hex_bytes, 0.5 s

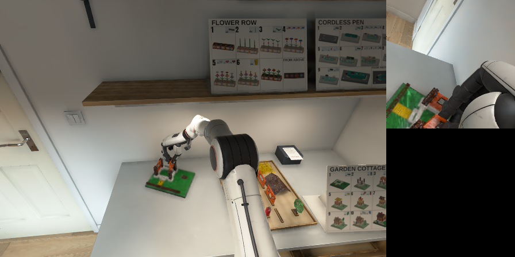R -120 685 734, -8 100 1, -93 -8 35, 0, tips 21 57 176, 33 75 178, 9 76 178, -15 61 79, -31 59 72. Base. Camera 823, 0 54 84, 100 0 0

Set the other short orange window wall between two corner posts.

7FF7EE895800800800FFF800800800800800800800800800800800800800800800800800800
